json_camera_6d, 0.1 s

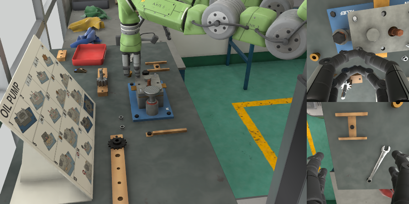R -11 -273 1339, 2 84 54, -99 9 -10, 126, tips 18 -74 147, 18 74 146, -18 74 147, -18 -75 147. L -72 -103 1120, 1 84 55, -2 55 -84, 0, tips 18 7 144, 18 -6 145, -18 -5 145, -18 4 145. Base. Camera 606, -2 -84 -54
{"right": {"position": [-0.011, -0.273, 1.339], "rotation": [0.133, 0.534, -0.835, -0.991, 0.087, -0.102], "gripper": 0.126, "thumb": [0.018, -0.074, 0.147], "index": [0.018, 0.074, 0.146], "middle": [-0.018, 0.074, 0.147], "ring": [-0.018, -0.075, 0.147]}, "left": {"position": [-0.072, -0.103, 1.120], "rotation": [1.000, -0.002, -0.020, -0.016, 0.549, -0.836], "gripper": 0.000, "thumb": [0.018, 0.007, 0.144], "index": [0.018, -0.006, 0.145], "middle": [-0.018, -0.005, 0.145], "ring": [-0.018, 0.004, 0.145]}, "base": [0.000, 0.000, 0.000]}

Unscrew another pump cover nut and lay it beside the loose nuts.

{"right": {"position": [-0.011, -0.273, 1.339], "rotation": [0.133, 0.534, -0.835, -0.991, 0.087, -0.102], "gripper": 0.126, "thumb": [0.018, -0.074, 0.146], "index": [0.018, 0.074, 0.147], "middle": [-0.018, 0.074, 0.147], "ring": [-0.018, -0.074, 0.147]}, "left": {"position": [-0.070, -0.096, 1.117], "rotation": [0.963, -0.160, 0.217, 0.269, 0.518, -0.812], "gripper": 0.000, "thumb": [0.018, -0.014, 0.131], "index": [0.018, 0.028, 0.121], "middle": [-0.018, 0.030, 0.120], "ring": [-0.018, -0.031, 0.119]}, "base": [0.000, 0.000, 0.000]}
